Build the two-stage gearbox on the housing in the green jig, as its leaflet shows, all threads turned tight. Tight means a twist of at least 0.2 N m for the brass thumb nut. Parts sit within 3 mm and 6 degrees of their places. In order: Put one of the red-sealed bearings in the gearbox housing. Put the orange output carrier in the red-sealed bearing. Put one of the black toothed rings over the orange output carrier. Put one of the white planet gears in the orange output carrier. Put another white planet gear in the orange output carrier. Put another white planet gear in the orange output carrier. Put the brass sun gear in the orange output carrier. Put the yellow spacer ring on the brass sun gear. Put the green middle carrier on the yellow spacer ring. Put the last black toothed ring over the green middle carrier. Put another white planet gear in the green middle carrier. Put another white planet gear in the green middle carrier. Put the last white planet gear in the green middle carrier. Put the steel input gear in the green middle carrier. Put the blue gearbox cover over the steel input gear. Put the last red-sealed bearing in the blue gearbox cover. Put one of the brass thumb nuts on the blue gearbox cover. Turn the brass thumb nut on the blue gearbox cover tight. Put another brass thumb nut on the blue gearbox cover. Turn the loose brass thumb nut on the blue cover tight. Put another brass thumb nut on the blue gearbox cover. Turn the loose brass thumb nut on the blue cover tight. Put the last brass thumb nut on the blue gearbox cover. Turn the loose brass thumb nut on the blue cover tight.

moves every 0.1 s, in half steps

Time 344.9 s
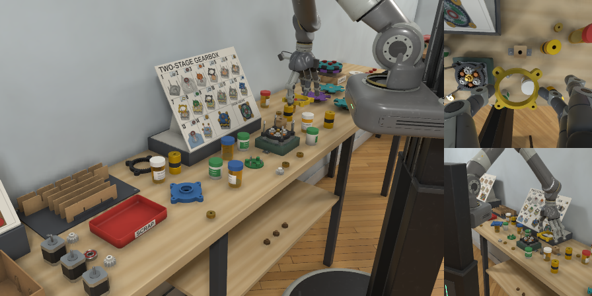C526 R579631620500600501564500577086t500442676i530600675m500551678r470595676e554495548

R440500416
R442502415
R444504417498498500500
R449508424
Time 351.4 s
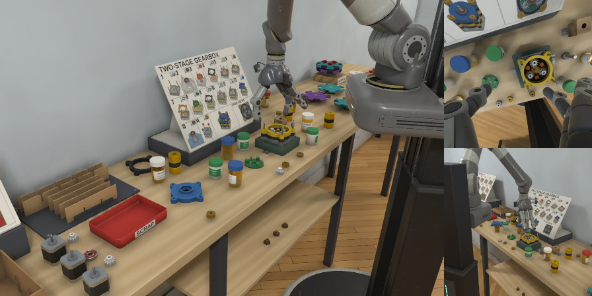C526 R546631573501600501587498549105t500434676i530618663m500563678r470622660e549494500

R437508402498568502500i500503497
R438536406498566502500
R447560420498556502500i500505496
R464580448498538500500i500506495
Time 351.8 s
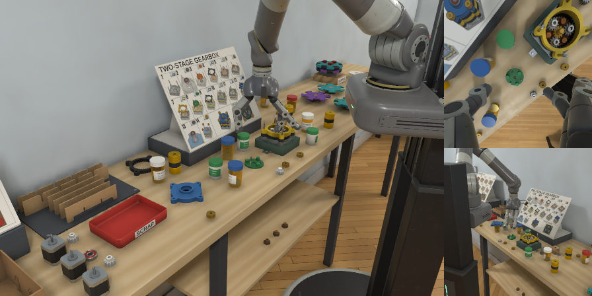C526 R534638553500600500600500501105t500434676i530616664m500563678r470622659e547505478

R480584471498520500500i500505496
R492568489500508502500i500505496
R497546496500502502500i500505496
R500522498i500505496
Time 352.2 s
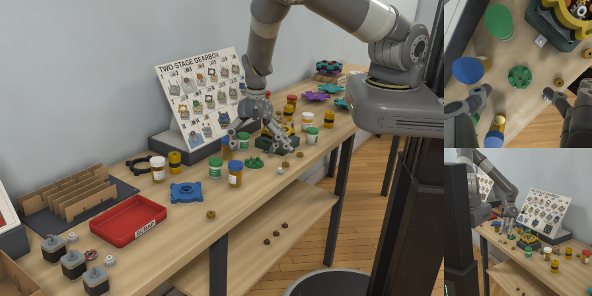C526 R531653549500600500600500491105t500434676i530622660m500563678r470622659e540517476

hold
hold
Ri500502498
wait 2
Rt500509500i500502498m500492500r500503497
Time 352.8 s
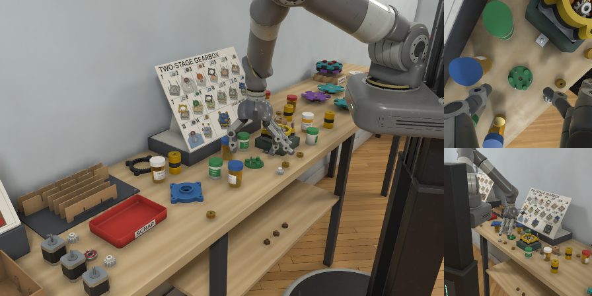C526 R531654549500600500600500492105t500434676i530623659m500563678r470622659e540518476

Rt500512500m500488500
Rt500511500m500488500
Rt500507500i500502498m500488500r500503497
Rt500504500m500495500
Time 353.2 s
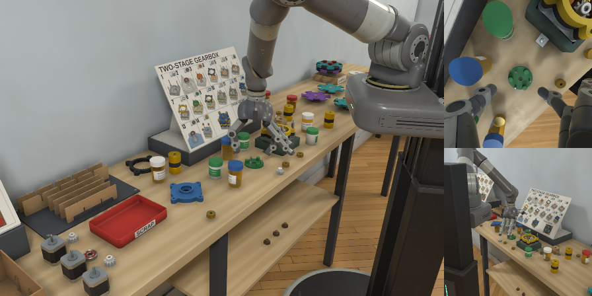C526 R531653549500600500600500492083t500445676i530622659m500551678r470621660e540518476

Rt500505500m500495500
Rt500504500
Rt500504500
Rt500501500
Rt500504499i500502498m500493499r500503497
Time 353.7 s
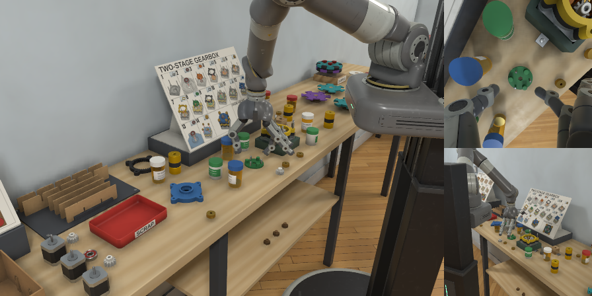C526 R531653549500600500600500492072t500450676i530622660m500545678r470621661e540518476

Rt500503500i500503497m500499500r500504496
Rt500505500i500502498m500494500r500503497
Rt500501500i500505496m500503500r500505496
Rm500503500
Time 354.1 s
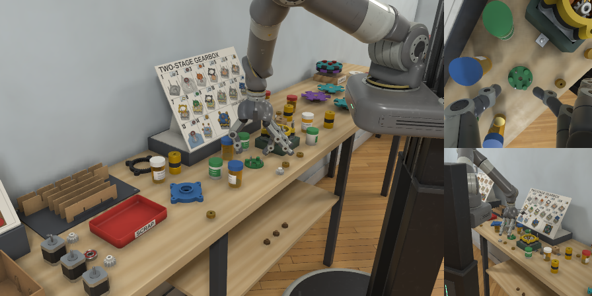C526 R531653549500600500600500492065t500454676i530623659m500542678r470621661e540518476

Ri500503497
Ri500501499
hold
R503508504
R507520507r500502498
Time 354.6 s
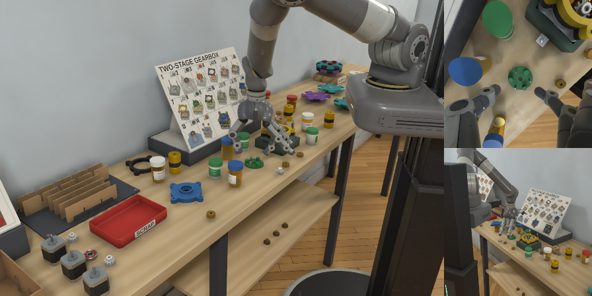C526 R531654549500600500600500492068t500453676i530625657m500544678r470623659e539518477

R508528509
R506530509
R505528505r500503497
R502522502
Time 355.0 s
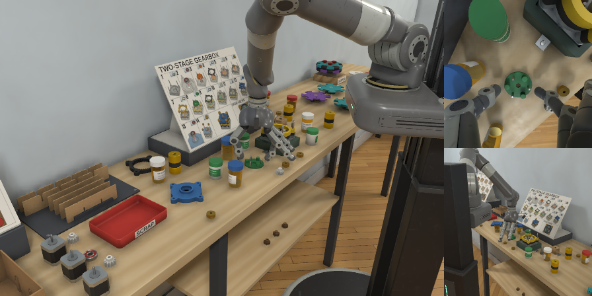C526 R532661551500600500600500492068t500453676i530625657m500544678r470622659e536523479

R500514500
hold
hold
hold
Rt500505500m500495500r500502498
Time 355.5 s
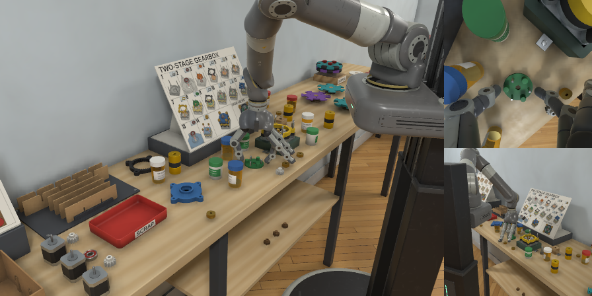C526 R532662551500600500600500492068t500453676i530625657m500544678r470622659e535525479

hold
Rt500505500m500495500
Rt500505500m500495500
Rt500505500m500495500
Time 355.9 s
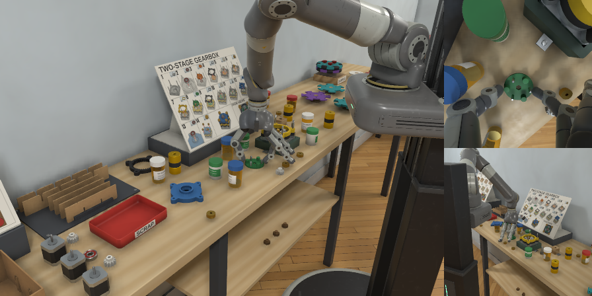C526 R532662551500600500600500492055t500459676i530625657m500538678r470621660e535525479

Rt500505500m500495500
Rt500502500m500497500
Rt500506499i500496504m500490498r500500499
Rt500510498i500493506m500483496r500496503
Rt500512497i500493506m500482495r500493505
Rt500513497i500492506m500482495r500494504
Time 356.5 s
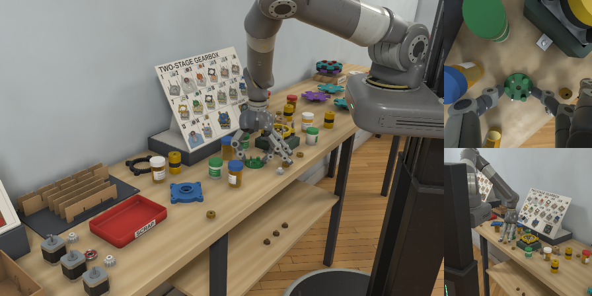C526 R532662551500600500600500492052t500460676i530619662m500536678r470613667e535525479

Ri500492506m500482496r500497502
Ri500492506r500499500
Ri500492505
Ri500492505
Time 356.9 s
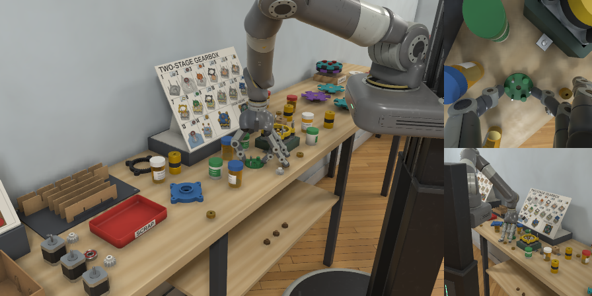C526 R532662551500600500600500492052t500460676i530610669m500536678r470604673e535525479

R500490500i500493504
R500472500i500493504r500505497e513480492
R502448500e523462490
R502426502500498500500e533442490
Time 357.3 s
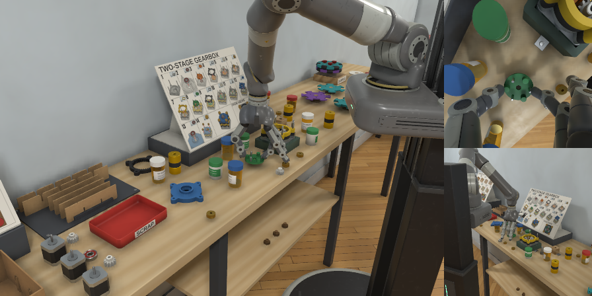C526 R532658551500600500600500492052t500460676i530602673m500536678r470604673e538520478

R505412507500486500500i500497501e542428498
R511406516500468500500
R517418525500450498500i500497501
R521440535500434498500i500496501
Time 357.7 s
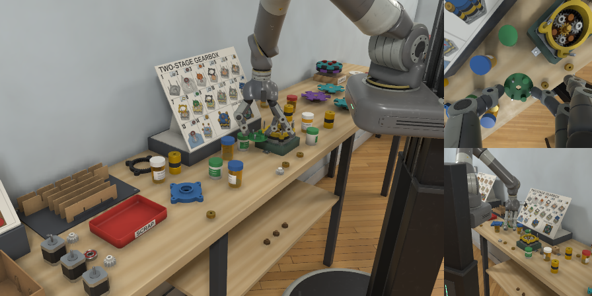C526 R535637554499600500599501515052t500460676i530598675m500536678r470608671e548503480

R524462540500426498500
R526478540498424498500
R527490538498424498500
R525496538500426500500
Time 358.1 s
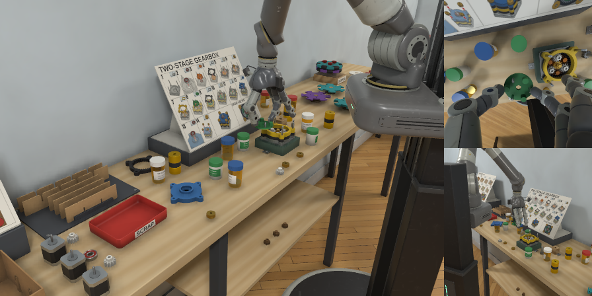C526 R539631561500600499579500561052t500460676i530594676m500536678r470608671e553491495

R525498538500426500500
R525500538500424500500
R526500540500424500500
R525498538500424500500
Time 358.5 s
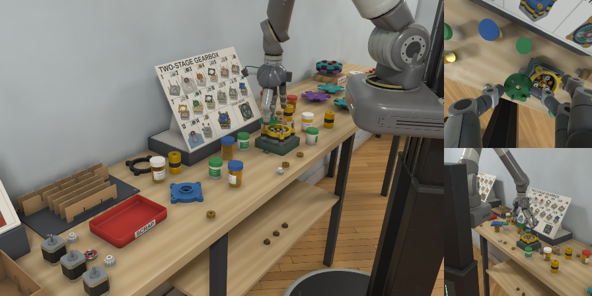C526 R546631571500600499525501597052t500460676i530594676m500536678r470608671e557485511

R525498538500424500500e518484556
R525500538500426500500
R525504538500426500500
R526510540500424500500
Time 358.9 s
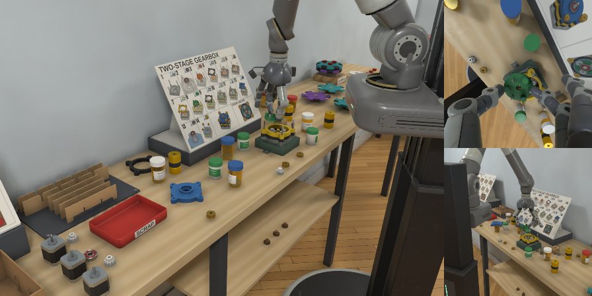C526 R551631579500600499467501594052t500460676i530594676m500536678r470608671e562481524

R523518538500428500500
R523530534500432500500
R519540525500448500500
R511542514500470500500
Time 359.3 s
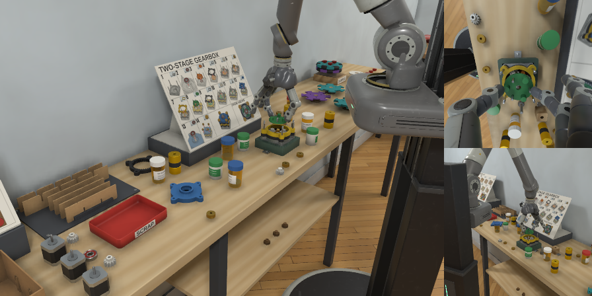C526 R556638587501600499425502567052t500460676i530594676m500536678r470608671e564483538

R503532506500488500500
R500514500
hold
hold
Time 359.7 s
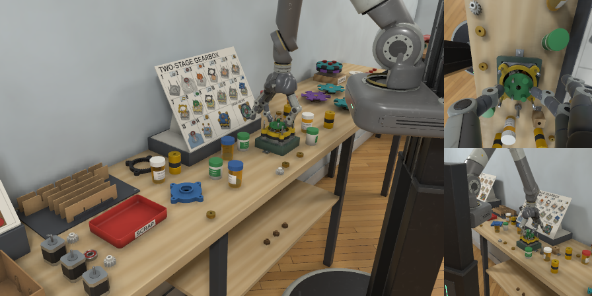C526 R556642588501600499422502562052t500460676i530594676m500536678r470608671e562486543

hold
R500500500
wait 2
R500502500
R502508500
R502510502
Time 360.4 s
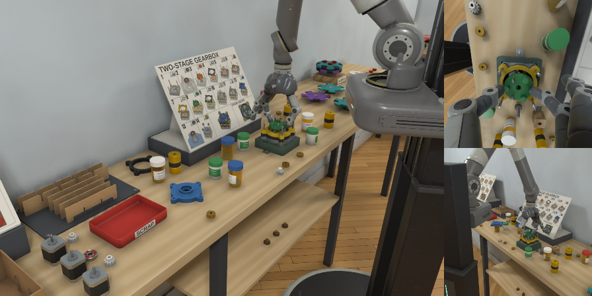C526 R557643587501600499422502563052t500460676i530594676m500536678r470608671e562486543

R502510502
R502510500
R500510500
R500510500
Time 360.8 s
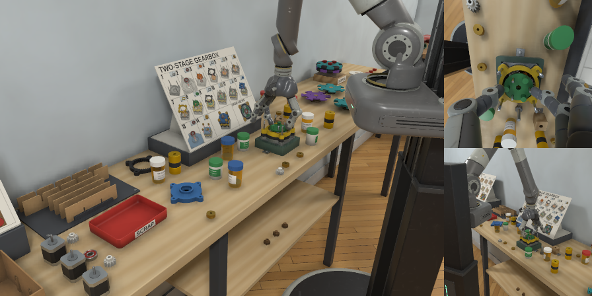C526 R557645588501600499422502563052t500460676i530594676m500536678r470608671e561487545

R500510500
hold
R500498500
hold
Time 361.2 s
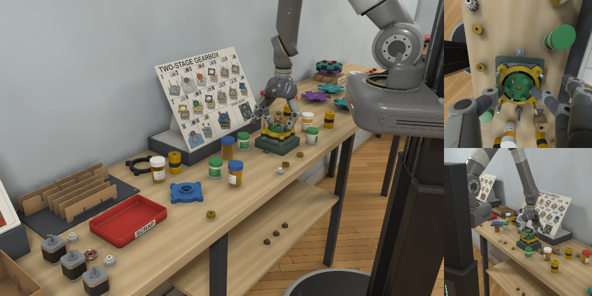C526 R557646588501600499422502563052t500460676i530594676m500536678r470608671e561488546

hold
R500500500
hold
hold
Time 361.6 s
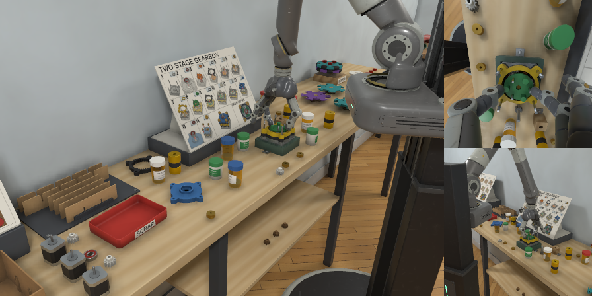C526 R557646588501600499422502563052t500460676i530594676m500536678r470608671e561488546

hold
hold
hold
R500496500
